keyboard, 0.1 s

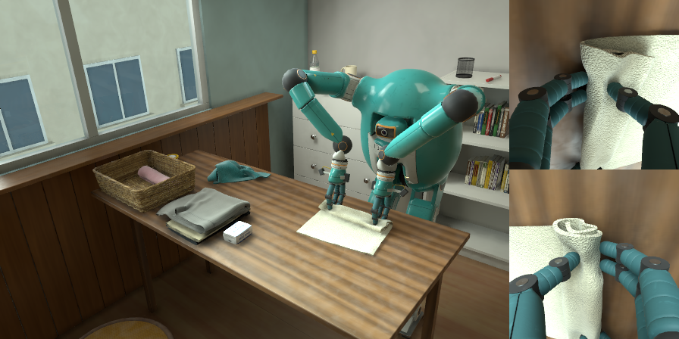R 256 777 1396, -16 97 -20, 60 26 75, 21, tips 0 -25 145, 12 14 147, -12 14 147. L 395 777 1276, -15 97 -18, -61 -24 -76, 21, tips 0 24 146, 12 -14 147, -12 -15 147. Base. Camera 1557, -2 40 92, 100 6 0

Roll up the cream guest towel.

R> s1 k1 j1 x17 index 0 -2 0 middle 0 -2 0 L> a1 k1 j1 x16 index 0 2 0 middle 0 1 0
